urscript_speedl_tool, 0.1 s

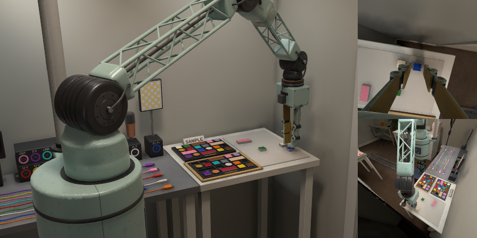R 439 742 1877, 0 100 0, 39 0 -92, 40. Base. Camera 795, -1 32 95, 100 4 0

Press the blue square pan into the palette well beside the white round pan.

speedl(in_tool([0.000, 0.000, 0.000, 0.00, 0.00, 0.00]), a=5)
rq_move(197)
set_base([0.000, 0.000, 0.00])
